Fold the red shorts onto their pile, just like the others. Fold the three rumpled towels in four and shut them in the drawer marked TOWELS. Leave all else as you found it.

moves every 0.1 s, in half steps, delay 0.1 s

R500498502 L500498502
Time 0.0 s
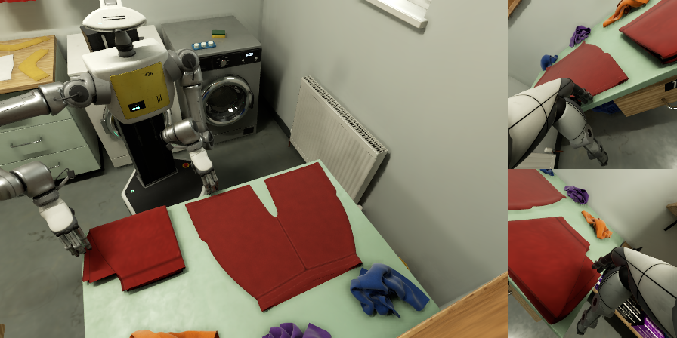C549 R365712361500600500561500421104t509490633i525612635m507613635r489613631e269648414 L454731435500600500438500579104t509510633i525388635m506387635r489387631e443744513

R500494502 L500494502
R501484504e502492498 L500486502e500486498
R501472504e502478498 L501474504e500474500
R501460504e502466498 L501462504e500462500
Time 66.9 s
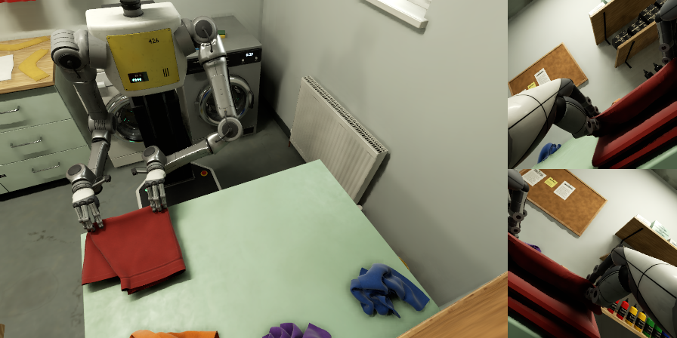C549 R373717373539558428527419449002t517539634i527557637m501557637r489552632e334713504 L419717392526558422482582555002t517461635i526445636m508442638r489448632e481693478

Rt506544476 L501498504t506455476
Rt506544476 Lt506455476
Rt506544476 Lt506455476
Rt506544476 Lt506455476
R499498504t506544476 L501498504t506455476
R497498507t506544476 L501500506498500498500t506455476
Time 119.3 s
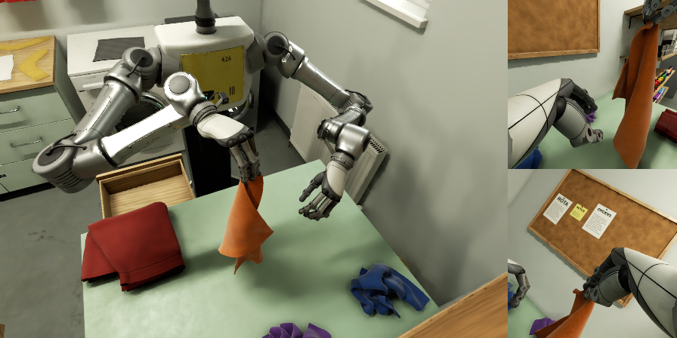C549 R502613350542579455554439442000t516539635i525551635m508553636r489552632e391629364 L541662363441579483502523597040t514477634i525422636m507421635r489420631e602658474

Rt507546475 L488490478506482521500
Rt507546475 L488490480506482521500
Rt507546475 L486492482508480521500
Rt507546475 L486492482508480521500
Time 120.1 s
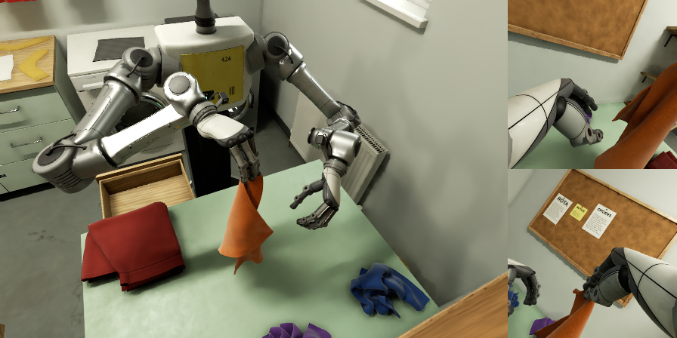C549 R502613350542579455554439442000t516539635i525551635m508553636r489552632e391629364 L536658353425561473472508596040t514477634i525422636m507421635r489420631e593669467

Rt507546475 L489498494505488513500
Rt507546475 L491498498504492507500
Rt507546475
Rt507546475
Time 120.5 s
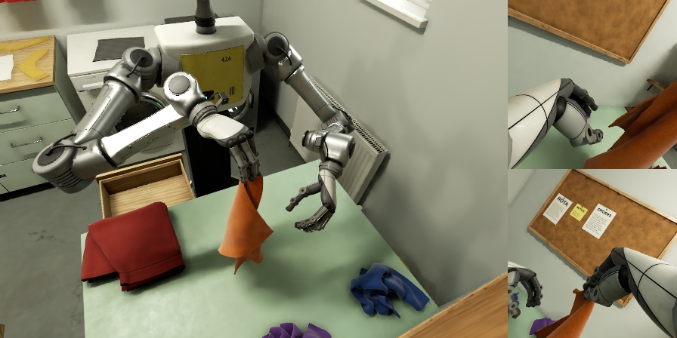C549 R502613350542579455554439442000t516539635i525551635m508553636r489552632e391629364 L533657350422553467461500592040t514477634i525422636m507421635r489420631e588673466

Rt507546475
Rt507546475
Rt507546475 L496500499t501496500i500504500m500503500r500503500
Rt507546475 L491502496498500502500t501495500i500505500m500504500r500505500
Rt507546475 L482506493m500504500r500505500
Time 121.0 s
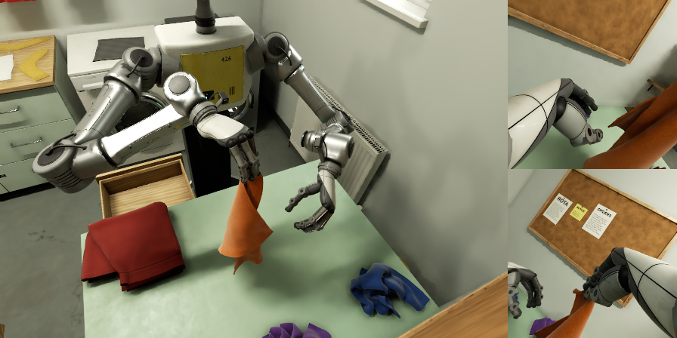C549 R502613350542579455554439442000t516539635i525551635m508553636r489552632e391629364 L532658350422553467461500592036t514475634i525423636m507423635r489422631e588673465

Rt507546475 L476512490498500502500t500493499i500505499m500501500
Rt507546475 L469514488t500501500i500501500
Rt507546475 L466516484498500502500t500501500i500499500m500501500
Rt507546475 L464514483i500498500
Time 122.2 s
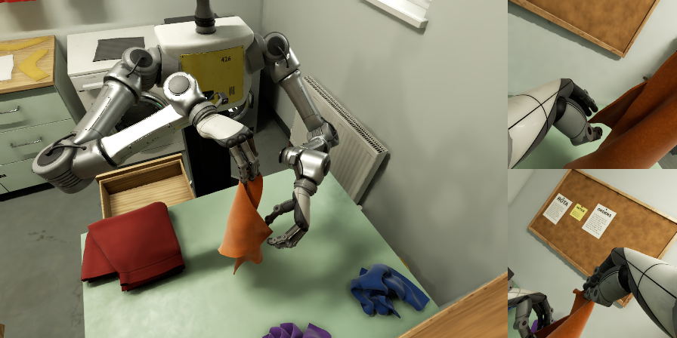C549 R502613349542579455554439442000t516539635i525551635m508553636r489552632e391629364 L516665341420550466461500592030t515473634i525426635m507426635r489426631e574681457

Rt507546475
Rt507546475
Rt507546475
Rt507546475
Rt507546475 L501498504
Rt507546475
Rt507546475
Rt507546475
Rt507546475 L500498502
Rt507546475 Lt500499500i500501500m500501500r500502500
Rt507546475 Lt501496500i500504500m500504500r500505500
Rt507546475 Lr500505500
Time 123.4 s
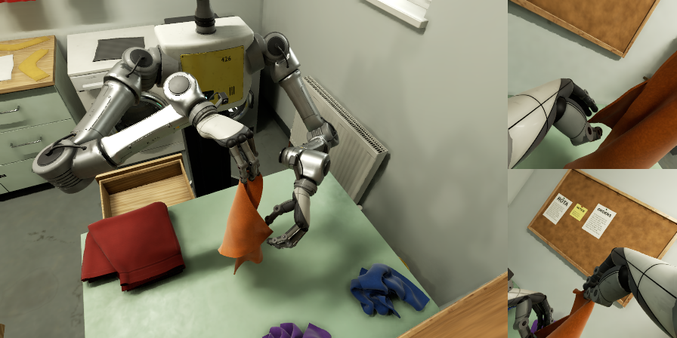C549 R502613350542579455554439442000t516539635i525551635m508553636r489552632e391629364 L516665341420550466461500592030t515472634i525427635m507427635r489427631e574681457

Rt507546475 Lt501496500i500504500m500504500r500505500
Rt507546475 Lt501497500i500504500m500504500r500505500
Rt507546475 Lt500497500i500504500m500504500r500505500
Rt507546475 Lt500497500i500505500m500504500r500505500
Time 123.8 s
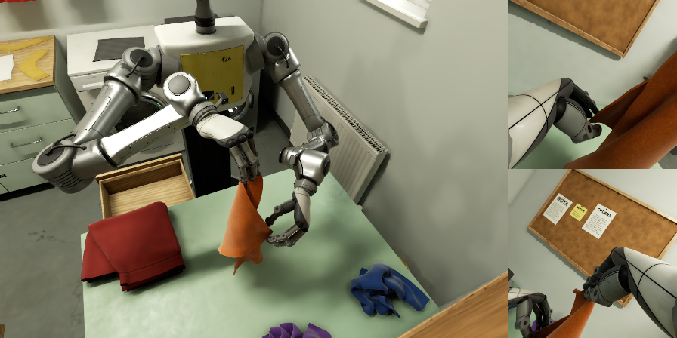C549 R502613350542579455554439442000t516539635i525551635m508553636r489552632e391629364 L516665341420550466461500592021t516468634i525431635m507431635r489433631e574681457

Rt507546475 Lt500497500i500505500m500504500r500506500
Rt507546475 Lt501497500i500505500m500504500r500505500
Rt507546475 Lt501497500i500505500m500505500r500506500
Rt507546475 Lt501497500i500505500m500505500r500505500
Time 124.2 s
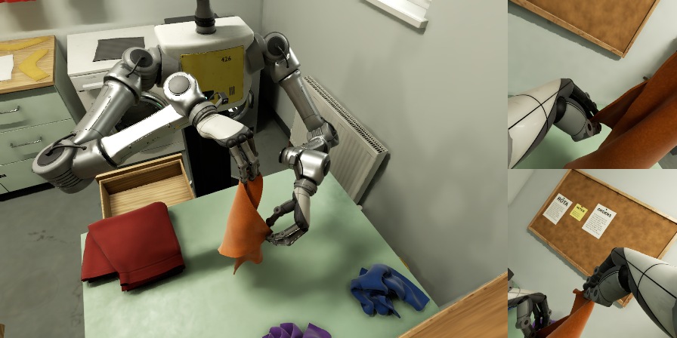C549 R502613350542579455554439442000t516539635i525551635m508553636r489552632e391629364 L516665341420550466461500592012t516464634i525437635m507436635r489439632e574681457

Rt507546475 Lt501497500i500505500m500505500
Rt507546475 Lt501497500i500505500m500505500r500505500
Rt507546475 Lt501497501i500505500m500505500r500505500
Rt507546475 Lt501496500i500506499m500505500
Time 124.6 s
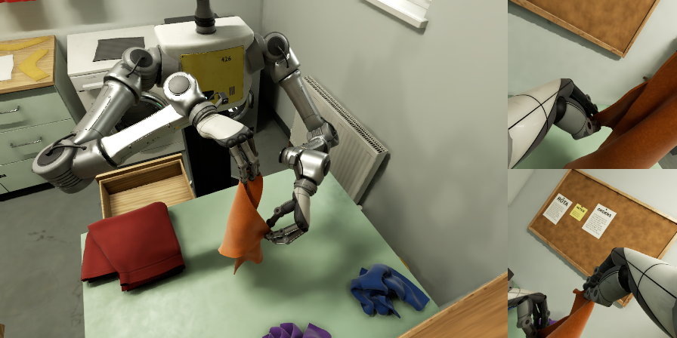C549 R502613350542579455554439442000t516539635i525551635m508553636r489552632e391629364 L516665341420550466461500592003t517462634i525443636m507443635r489446632e574681457

Rt507546475 Lt501494500m500505500
Rt507546475 Li499505498m500505499
Rt507546475 Lt502482494i497511496m499505497
Rt507546475 Lt504465485i494520491m499510494
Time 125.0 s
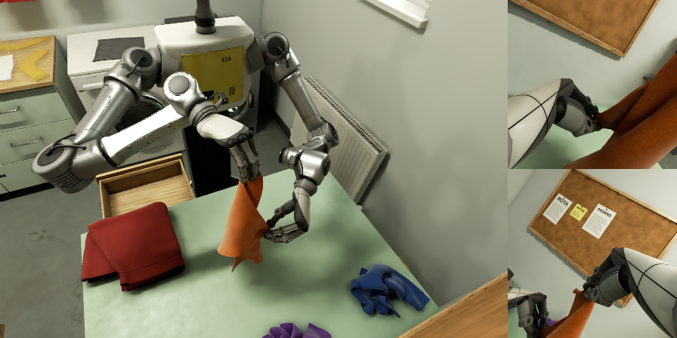C549 R502613350542579455554439442000t516539635i525551635m508553636r489552632e391629364 L516665341420550466461500592001t516462636i526444636m507445637r489449632e574681457

Rt507546475 Lt507453474i492527486m498515491
Rt507546475 Lt507454475m499514492
Rt507546475 Lt507454475
Rt507546475 Lt506455475
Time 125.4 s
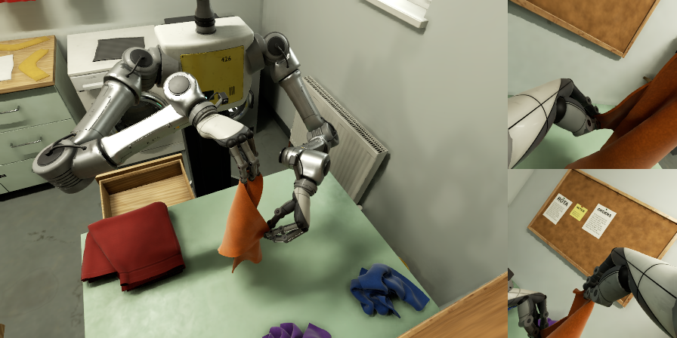C549 R502613350542579455554439442000t516539635i525551635m508553636r489552632e391629364 L516665341420550466461500592000t517460635i526445636m507446636r489449632e574681457

Rt507546475 Lt506455475i491527486m499514492
Rt507546475 Lt506455475
Rt507546475 Lt506455475
Rt507546475 Lt506455475
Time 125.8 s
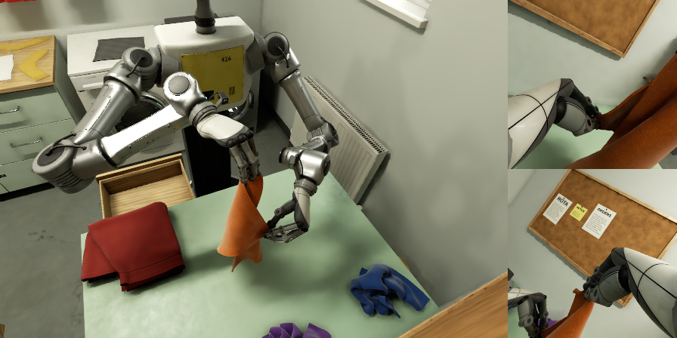C549 R502613350542579455554439442000t516539635i525551635m508553636r489552632e391629364 L516665341420550466461500592000t517459635i527445636m507447636r489449632e574681457

Rt507546475 Lt506455475
Rt507546475 Lt506455475
Rt507546475 Lt506455475
Rt507546475 Lt506455475
Rt507546475 Lt506455475
Rt507546475 Lt506455475
Rt507546475 Lt506455475
Rt507546475 Lt506455475
Rt507546475 Lt506455475
Rt507546475 Lt506455475
Rt507546475 Lt506455475
Rt507546475 Lt506455475
Rt507546475 Lt506455475
Rt507546475 Lt506455475
Rt507546475 Lt506455475
Rt507546475 Lt506455475
Rt507546475 Lt506455475
Rt507546475 L505496505t506455475
Rt507546475 L514494511499500496500t506455475
Rt507546475 L528490517496500493500t506455475
Rt507546475 L540484525496502489500t506455475
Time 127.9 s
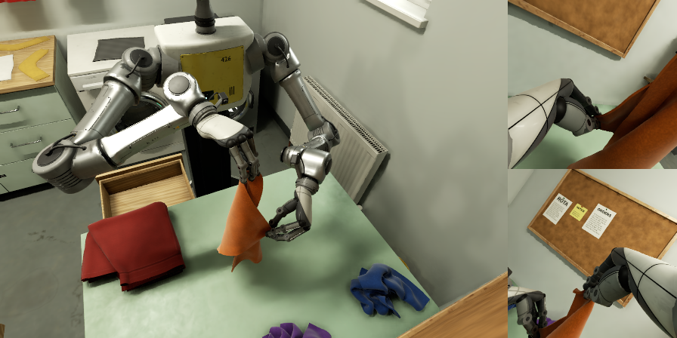C549 R502613349542579455554439442000t516539635i525551635m508553636r489552632e391629364 L518665343421552466461501592000t517459635i527445636m507447636r489449632e575681458

Rt507546475 L549478529495504485500t506455475
Rt507546475 L553474532495504483500t506455475
Rt507546475 L554470534494504481500t506455475
Rt507546475 L552468535494504481500t506455475e552456526
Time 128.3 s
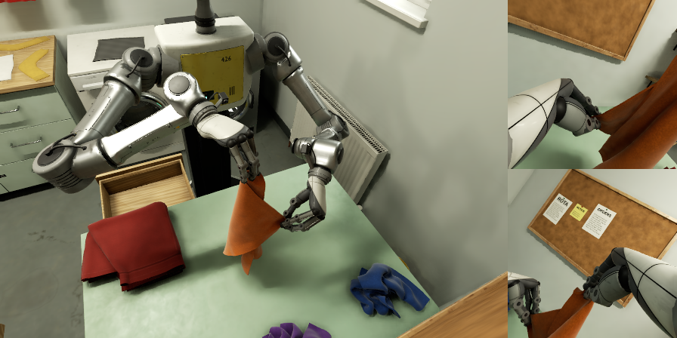C549 R502613350542579455554439442000t516539635i525551635m508553636r489552632e391629364 L528661348427558465463509593000t517459635i527445636m507447636r489449632e584677463

Rt507546475 L547464534494504479500t506455475
Rt507546475 L545460534493502477500t506455475
R498500502t507546475 L544456536493502475500t506455475
R498500502t507546475 L542450537493502475500t506455475
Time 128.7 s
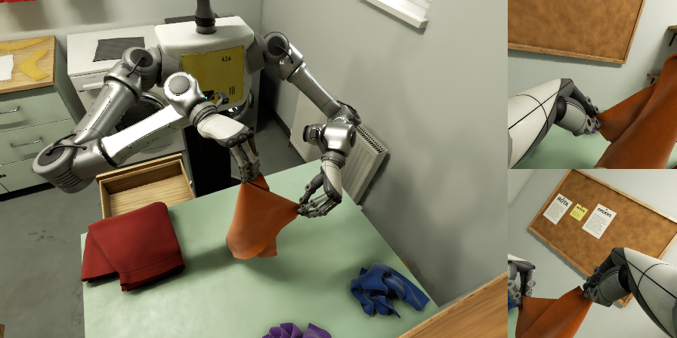C549 R502613350542579455554439442000t516539635i525551635m508553636r489552632e391629364 L539654355436568463467519592000t517459635i527445636m507447636r489449632e594668469

R498502502t507546475 L540446537493502473500t506455475
R498502502t507546475 L536444536493502473500t506455475
R498502502t507546475 L529444533493500473500t506455475
R496500503500502500500t507546475 L522442528493500473500t506455475
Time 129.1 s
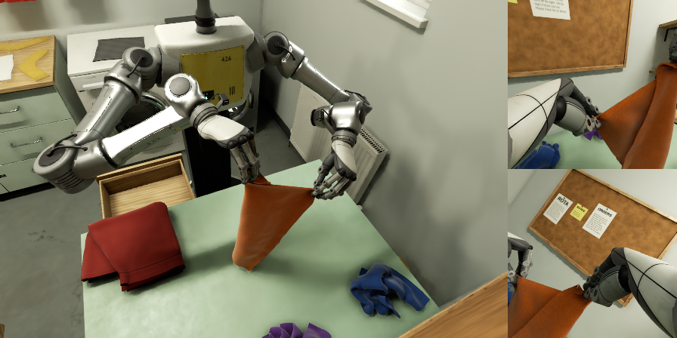C549 R503614350542579455554439442000t517539635i525551635m508553636r489552632e391629364 L548643362450576460473530591000t517459635i527445636m507447636r489449632e602658474

R496500503500504502500t507546475 L516442528491498473500t506455475
R496500501500506502500t507546475 L513444526489496474500t506455475
R498500500503506504500t507546475 L511442524487494474500t506455475
R498500500503506504500t507546475 L509442523487494474500t506455475
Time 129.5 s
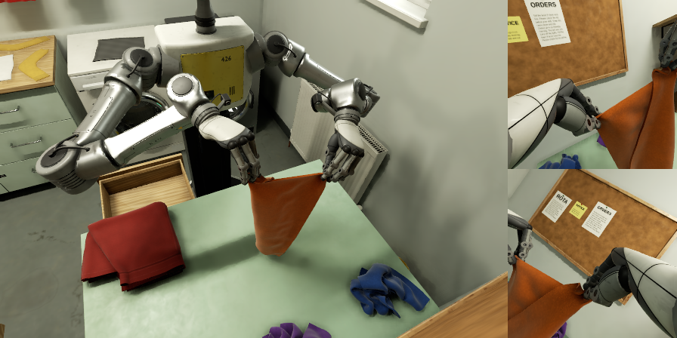C549 R503615350540579455553439440000t517539635i525551635m508553636r489552632e392630364 L552632367466581453477541588000t517459635i527445636m507447636r489449632e607649476

R496500501503508504500t507546475 L507442523487494474500t506455475
R494502501503508504500t507546475 L502444520487494474500t506455475
Rt507546475 L501448516489494478500t506455475
R496500501501504504500t506546475 L498458513493494483500t506455475
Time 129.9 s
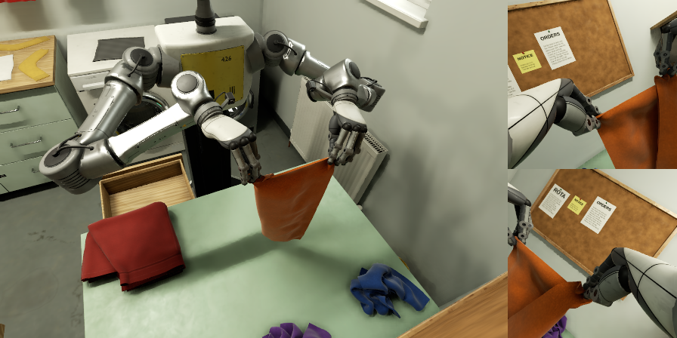C549 R503616350537581455551442437000t517539635i525551635m508553636r489552632e395628364 L554621370483581444482553583000t517459635i527444636m507446636r489449632e609642475

Rt506546475 L498470509493496487500t506456475
R496498501500502502500t506545475 L499484506t506456475
Rt506545475 Lt506456475
R494498499t506545475 Lt506456475
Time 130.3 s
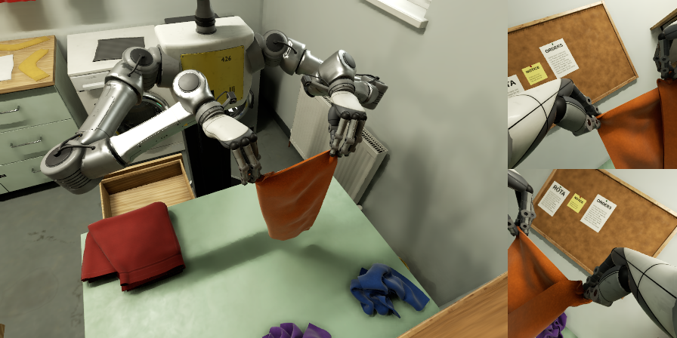C549 R503616350536582455551443436000t517539635i525551635m508553636r489552632e396628363 L554616371490580441484557580000t517458635i527444636m507446636r489449632e609638473

Rt506545475 Lt506456475
Rt506545475 Lt506456475
Rt506545475 Lt506456475
Rt506545475 Lt506456475
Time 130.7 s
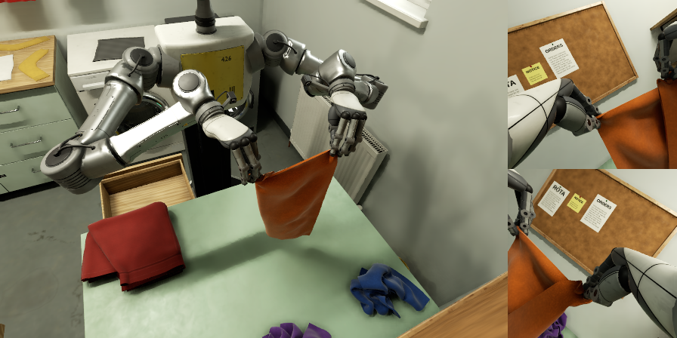C549 R503616350536582455551443436000t517539635i525551635m508553636r489552632e396628363 L554616371490580441484557580000t517458635i527444636m507446636r489449632e609638473

Rt506545475 Lt506456475
Rt506545475 Lt506456475
Rt506545475 Lt506456475
Rt506545475 Lt506456475
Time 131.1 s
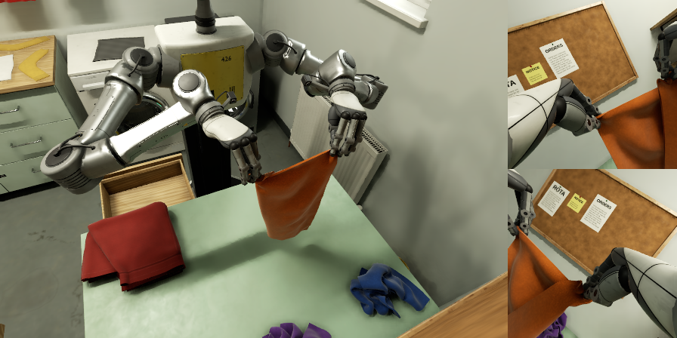C549 R503616350536582455551443436000t517539635i525551635m508553636r489552632e396628363 L554616371490580441484557580000t517458635i527444636m507446636r489449632e609638473

Rt506545475 Lt506456475
Rt506545475 Lt506456475
Rt506545475 Lt506456475
Rt506545475 Lt506456475
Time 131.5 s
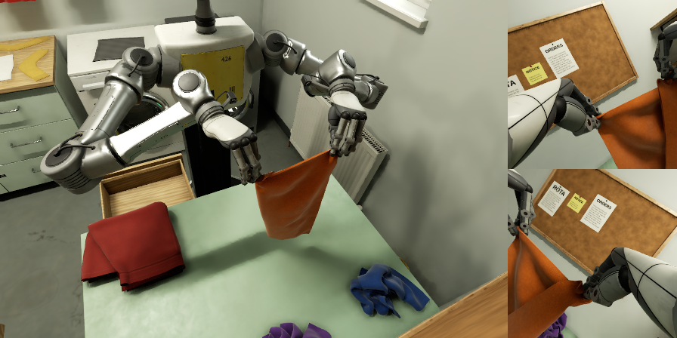C549 R503616350536582455551443436000t517539635i525551635m508553636r489552632e396628363 L554616371490580441484557580000t517458635i527444636m507446636r489449632e609638473

Rt506545475 Lt506456475
Rt506545475 Lt506456475
Rt506545475 Lt506456475
Rt506545475 Lt506456475
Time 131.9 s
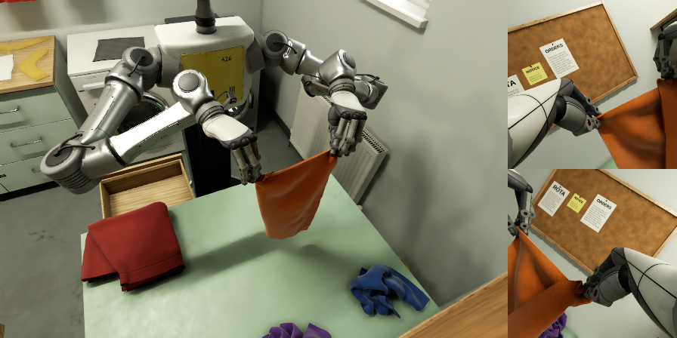C549 R503616350536582455551443436000t517539635i525551635m508553636r489552632e396628363 L554616371490580441484557580000t517458635i527444636m507446636r489449632e609638473

Rt506545475 Lt506456475
Rt506545475 Lt506456475
Rt506545475 Lt506456475
Rt506545475 Lt506456475
Rt506545475 Lt506456475
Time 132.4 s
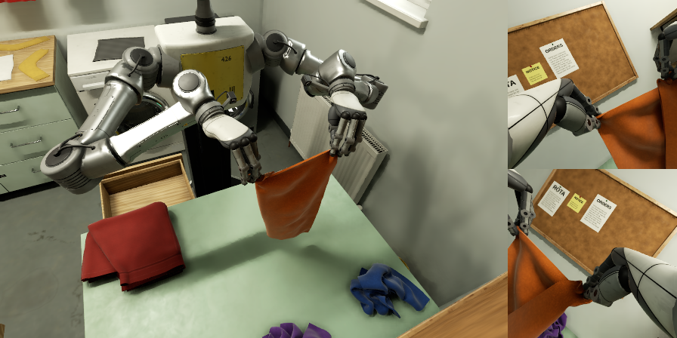C549 R503616350536582455551443436000t517539635i525551635m508553636r489552632e396628363 L554616371490580441484557580000t517458635i527444636m507446636r489449632e609638473

Rt506545475 Lt506456475
Rt506545475 Lt506456475
Rt506545475 Lt506456475
Rt506545475 Lt506456475
R494502499500502500500t506545475 Lt506456475
R494508499504500499500t506545475 L500496502t506456475
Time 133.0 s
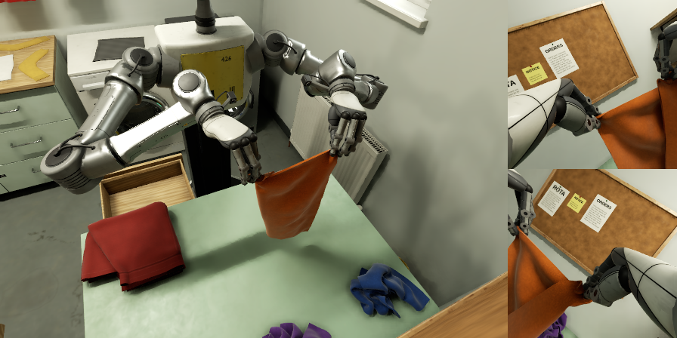C549 R503616350536582455551443436000t517539635i525551635m508553636r489552632e396628363 L554616371490580441484557580000t517458635i527444636m507446636r489449632e609638473

R496518499510498498500t506545475 L498496500t506456475
R495528497515496495500t506545475 L498494500t506456475
R495536497521494494500t506546475 L496492501t506456475
R498540498525494491500t506546475e478530511 L496490501t506456475
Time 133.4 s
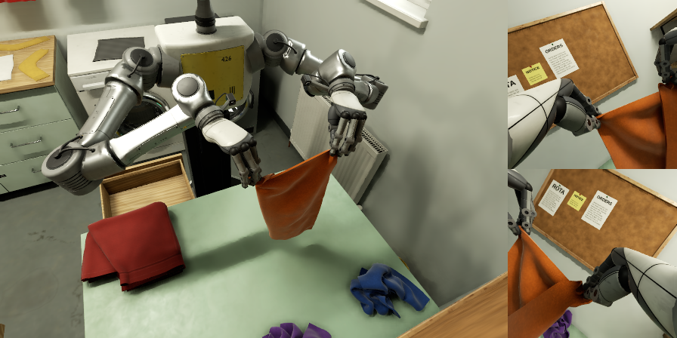C549 R503619350539584461550446433000t517539635i525551635m508553636r489552632e395631364 L553615371490580441484557580000t517458635i527444636m507446636r489449632e609638473

R502542500527494491500t506546475 L496490499t506456475
R504542499525494491500t506546475 L496490499t506456475
R506542501525494491500t506546475 L494490501t506456475
R506540501527492491500t506546475 L494490501t506456475
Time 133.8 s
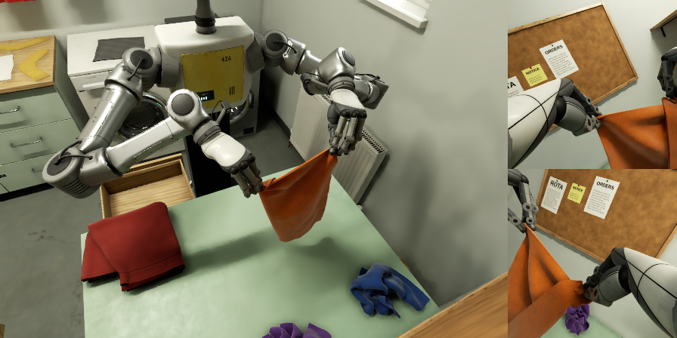C549 R505628350546586479550455426000t517539635i525551635m508553636r489552632e391638366 L553614371490580441484557580000t517458635i527445636m507446636r489449632e609637471

R509540502527492491500t506546475 L494490501t506456475
R509538502527494491500t506546475 L494490499t506456475
R511538504527494491500t506546475 L494490499500500500500t506456475
R513536504526498489500t506546475 L494490499501498496500t506456475
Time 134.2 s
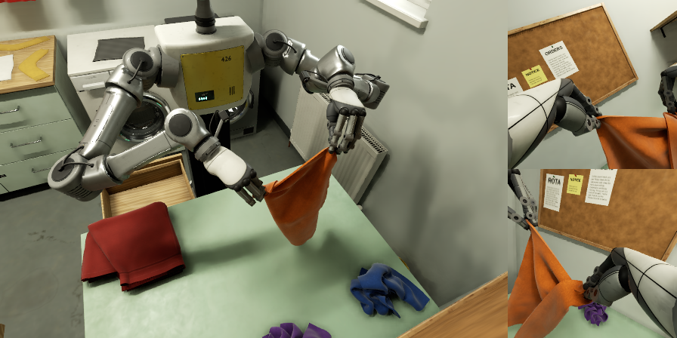C549 R507635351552585495551464422000t517539635i525551635m508553636r489552632e389645368 L552613371491580441484557580000t517458635i527445636m507446636r489449632e608636470

R515536505526500487500t506546475 L494490501500498492500t506456475
R518536509526500487500t506546475 L494490501500498492500t506456475
R520536510526500489500t507546475 L492490502502496491500t506456475
R525534511526500489500t507546475 L492488502502496491500t506456475
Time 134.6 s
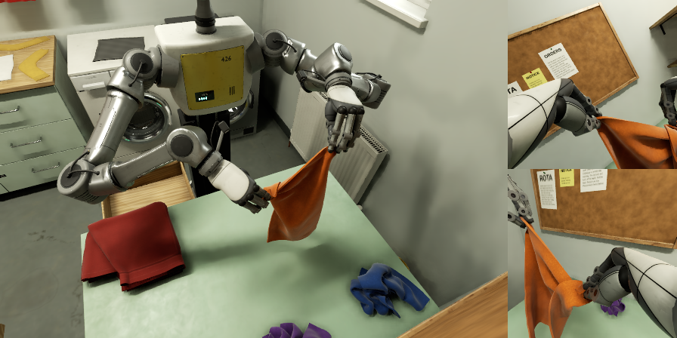C549 R512643353560579513550477417000t517539635i525551635m508553636r489552632e390653371 L551611370495581441486558580000t517458635i527445636m507446636r489449632e608634468

R527534511526502487500t507546475 L492490502500498492500t506456475
R529532513526502487500t507546475 L494490499500498492500t506456475
R531530514526502487500t507546475 L494490501500496492500t506456475e495480485
R531526514524500489500t507546475 L492490502502496491500t506456475
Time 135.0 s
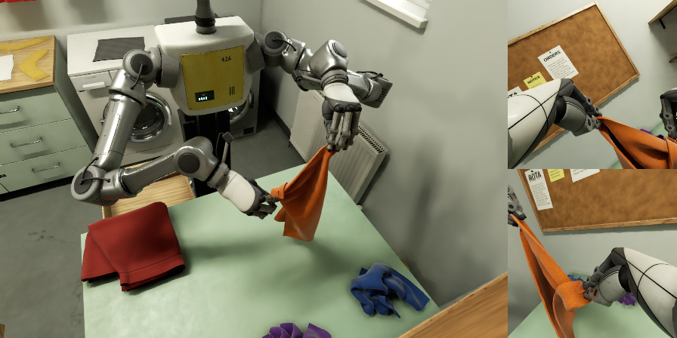C549 R518649356566570527548488413000t517539635i525551635m508553636r489552632e394662374 L550610370501582442487558581000t517458635i527445636m507446636r489449632e607630464

R527524513520500490500t507546475 L492492502503498493500t506456475
R523518512517500491500t507546475 L494492501501498496500t506456475
R516512509511502494500t507546475 L496494501499498496500t506456475
R507504507t507546475 Lt506456475
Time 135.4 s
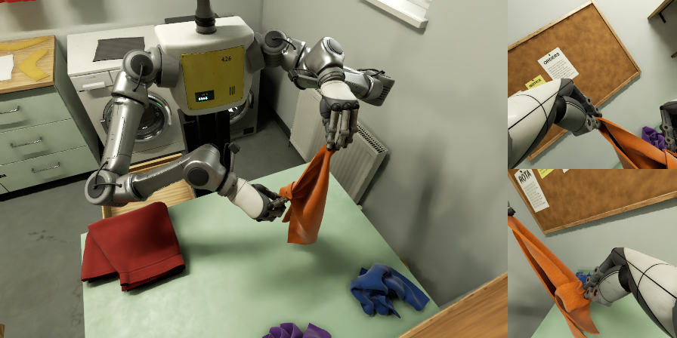C549 R524654358571559537547498412000t517539635i525551635m508553636r489552632e399669378 L549609369507582443488557581000t517459635i527445636m507446636r489449632e606627462

R501500504502500500500t507546475 Lt506456475
Rt507546475 Lt506456475
Rt507546475 Lt506456475
Rt507546475 Lt506456475
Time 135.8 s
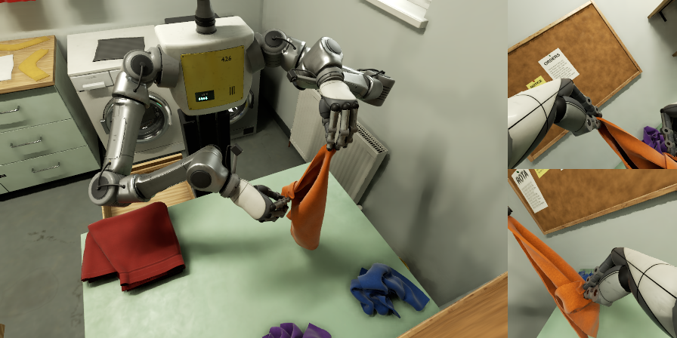C549 R525654359572557539547500412000t517539635i525551635m508553636r489552632e400670378 L549609369508582443488558581000t517459635i527445636m507446636r489449632e606627461

Rt507546475 Lt506456475
Rt507546475 Lt506456475
R498500502t506544477i493478488m498486492 Lt506456475
Rt503530487i497491495m499496496r500508501 Lt506456475
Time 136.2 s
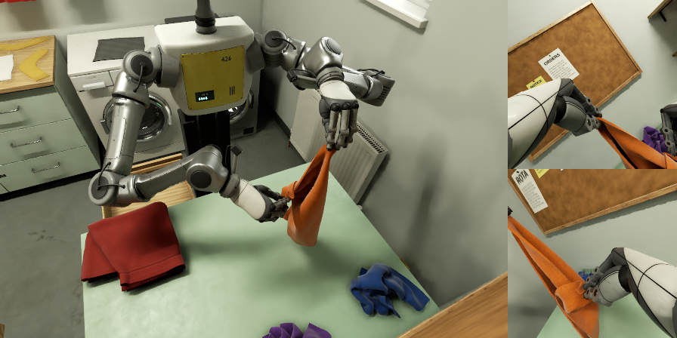C549 R525654359572557539547500412000t517539635i525551635m508553636r489552632e400670378 L549609369508582443488558581000t517459635i527445636m507446636r489449632e606627461

Rt499502497i500512500m500514500r500517501 Lt506456475
Rt497484500i501521501m501524500r500523501 Lt506456475
Rt497480499i500523500m500523500r500522500 Lt506456475
Ri499520500m499516499r500512499 Lt506456475
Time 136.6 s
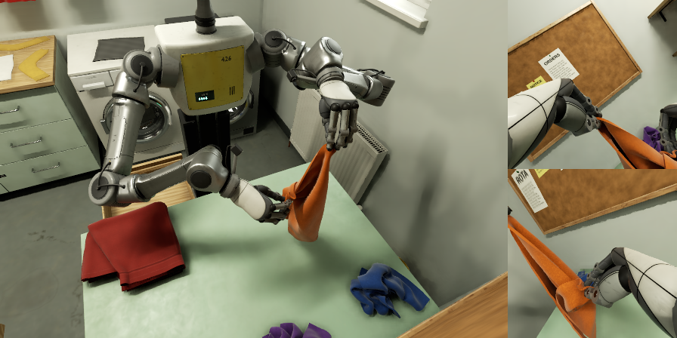C549 R525655359572557539547500412007t517540633i526561635m507565636r489567633e400670378 L549608369508582443488558581000t517458635i527445636m507446636r489449632e606627461

Rt499493499i499509499m500506499 Lt506456475
Rt500499500i499502500m500501500r500501499 Lt506455475
Lt506456475
Lt506456475
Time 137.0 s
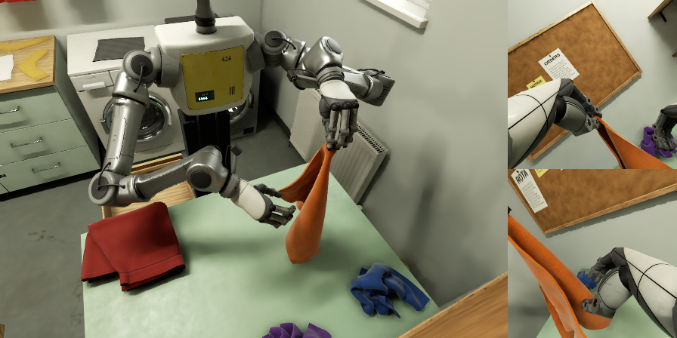C549 R525655359572557539547500412041t514522633i525580635m507580635r489579632e400670378 L549608369508582443488558581000t517459635i527445636m507446636r489449632e606627462

Lt506456475
Lt506455475
Lt506455475
Lt506456475
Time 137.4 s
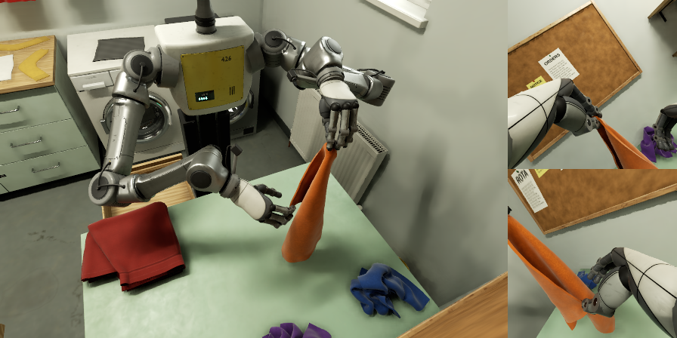C549 R525655359572557539547500412040t514522634i525578635m507579636r489579631e400670378 L549608369508582443488558581000t517459635i527445636m507446636r489449632e606627462

Lt506456475
Lt506456475
R494498501 Lt506455475
R485498499 Lt506455475
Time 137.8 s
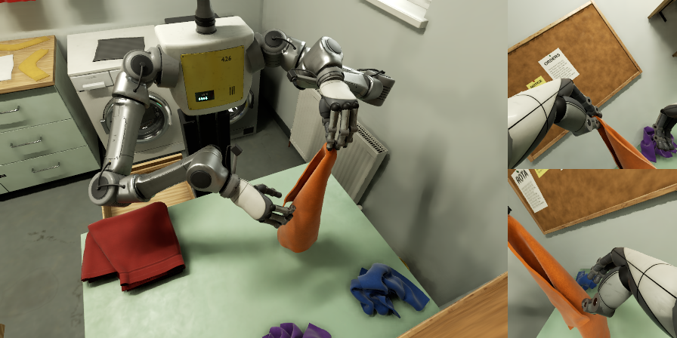C549 R525655359572557539547500412040t514522634i525578635m507579636r489579631e400670378 L549608369508582443488558581000t517459635i527445636m507446636r489449632e606627462

R476498494500500498500 Lt506456475
R466498492502500498500e464496503 Lt506456475
R457500490502500498500e458494504 Lt506456475
R451498487501500496500e453494507 Lt506455475
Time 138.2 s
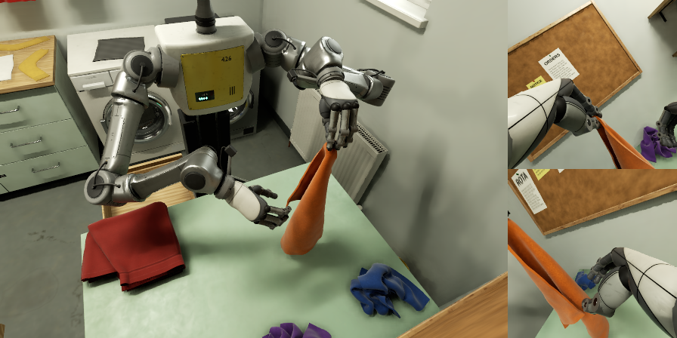C549 R521655358573557539547500412040t514522634i525578635m507579636r489579631e396670379 L549608369508582443488558581000t517459635i527445636m507446636r489449632e606627462

R449498488501500496500e449494510 Lt506455475
R449498488501500496500 Lt506456475
R455500490502500498500 Lt506456475
R464500493502500498500 Lt506456475
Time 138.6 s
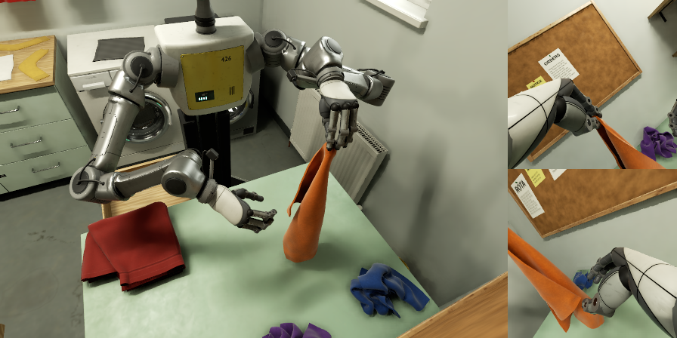C549 R511655355574554539547499412040t514522634i525578635m507579636r489579631e385669381 L549608369508582443488558581000t517458635i527445636m507446636r489449632e606627462

R477500496 Lt506455475
R487498498 Lt506455475
Lt506456475
Lt506456475
